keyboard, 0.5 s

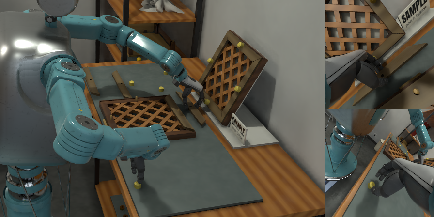R -6 907 1214, 0 100 0, -23 0 97, 32, tips 16 23 124, 24 70 125, 6 70 125. L 191 932 1739, 0 100 0, -95 0 -30, 26, tips 15 -25 124, 21 -67 125, 4 -67 126. Base. Camera 965, 4 48 88, 100 -8 0

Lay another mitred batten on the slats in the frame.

L> a40 r45 w2 e16 x15
